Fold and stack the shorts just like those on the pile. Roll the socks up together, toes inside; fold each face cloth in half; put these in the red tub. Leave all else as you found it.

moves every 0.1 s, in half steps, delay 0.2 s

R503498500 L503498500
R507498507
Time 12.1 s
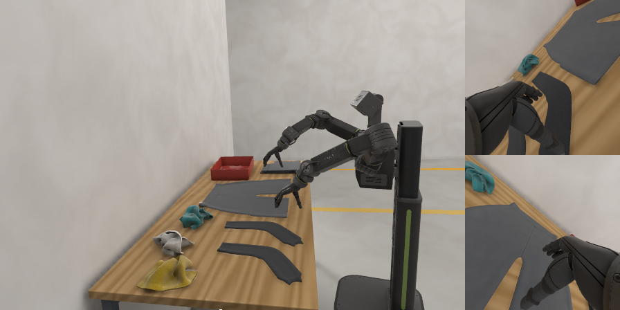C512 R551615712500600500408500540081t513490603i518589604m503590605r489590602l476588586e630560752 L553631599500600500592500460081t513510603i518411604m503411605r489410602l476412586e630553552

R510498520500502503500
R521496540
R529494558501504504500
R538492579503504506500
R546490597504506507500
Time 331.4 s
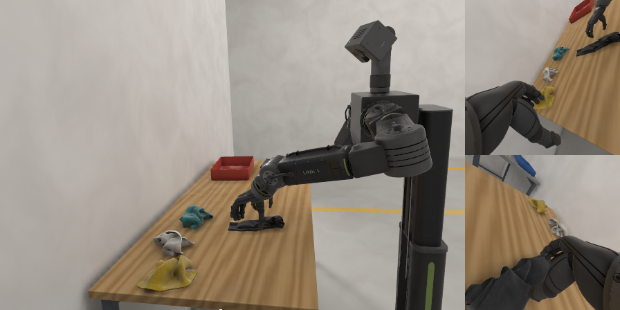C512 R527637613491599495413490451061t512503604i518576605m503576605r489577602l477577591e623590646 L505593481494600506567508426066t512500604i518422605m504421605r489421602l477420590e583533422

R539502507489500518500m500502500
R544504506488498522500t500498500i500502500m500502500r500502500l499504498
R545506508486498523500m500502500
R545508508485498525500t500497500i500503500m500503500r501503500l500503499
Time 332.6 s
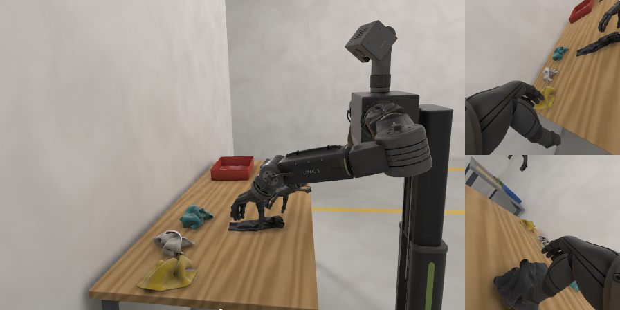C512 R541642615458588476424452456075t513495604i518583605m503583605r490583602l477583588e645589646 L505593481494600506567508426066t512500604i518422605m504421605r489421602l477420590e583534422

R500540500
R500536500
R501532499i499499500
R501526499
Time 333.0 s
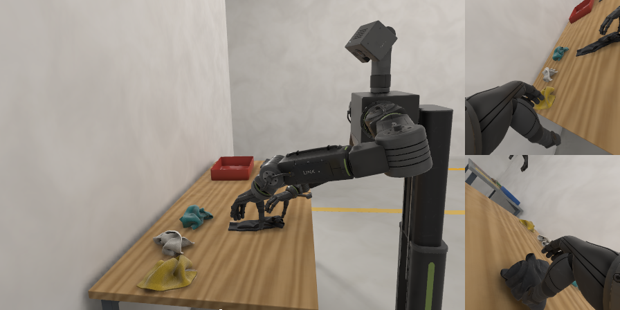C512 R541648615457586474425450456075t513496604i518583605m503583605r490583602l477583588e644594640 L505593481494600506567508426066t512500604i518422605m504421605r489421602l477420590e583534422

R501520499i500499500
R500512500
hold
hold
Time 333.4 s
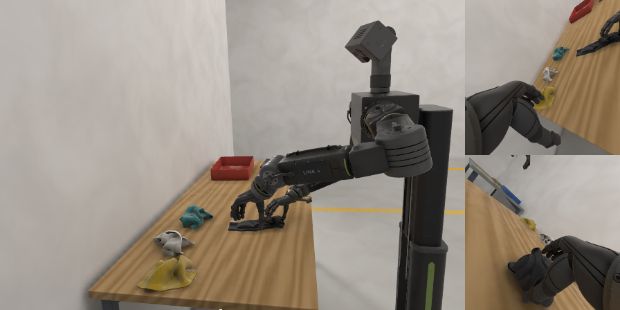C512 R541652615457586474425450456074t513496604i518582605m503583605r490583602l477583588e643596637 L505593481494600506567508426066t512500604i518422605m504421605r489421602l477420590e583534422

hold
R503500500
hold
Rt500502500i500498500m500498500r500498500l500499500
R501500501501500499500t500506501i500497501r500493500l500495502
R501502501503500497500t500503500i500497500m500498500r500499500l500501500
R501504501504500496500t500503500r500495500l500498501
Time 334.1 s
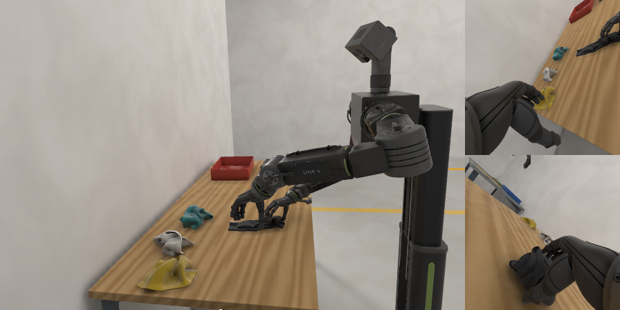C512 R541652615457586474425450456072t513497604i518581605m503582605r490582602l477582588e643596637 L505593481494600506567508426066t512500604i518422605m504421605r489421602l477420590e583534422

R501504501503500494500t500506500i500497500m500498500r500496500l500496502
R500504500503500494500t500510500i500495500m500496500r500494500l500494503
R500504500503500494500i500494500r500496500l500495502
R501504499503498494500t500508500i500494500m500496500r500496500l500495501
